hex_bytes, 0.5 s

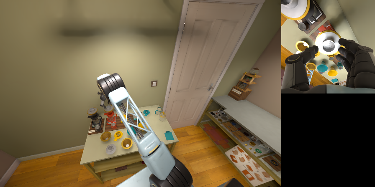R -372 719 792, -1 100 0, 47 0 88, 64, tips 0 -44 176, 30 40 178, 0 44 178, -30 40 178. Base. Camera 1000, 0 58 82, 100 0 0

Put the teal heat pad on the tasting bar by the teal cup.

8038027D980080080097980080080080080980D8007E5804800800800800800800
